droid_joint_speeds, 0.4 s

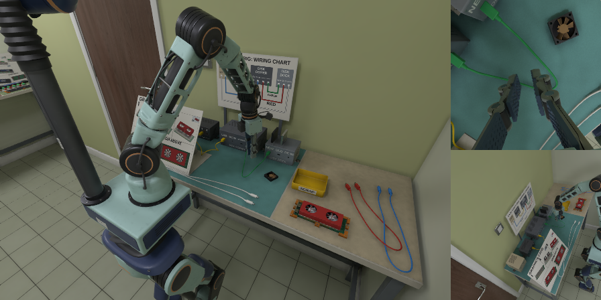R joints 50 29 38 115 -30 40 41, 464 -149 953, 8 -5 -100, -56 -83 -1, 20. Torso joints 381. Base. Camera -301 -499 1527, 70 45 -56, 53 -85 -2

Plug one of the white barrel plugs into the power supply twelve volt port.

[0.39, -0.21, -0.21, 0.32, 0.28, -0.14, 0.60, 0.86, 0.001, 0.000, 0.000, 0.000]
